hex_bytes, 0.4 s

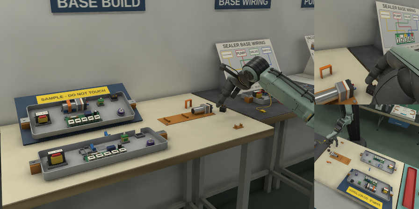R 259 359 1143, -42 85 31, 33 -18 93, 33, tips 19 20 149, 20 92 150, 8 52 90, -14 49 79. Base. Camera 439, -1 31 95, 100 2 0

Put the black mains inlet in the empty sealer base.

6CD9C58447E4930AF7B60800800800800800800800800800800800800800800800
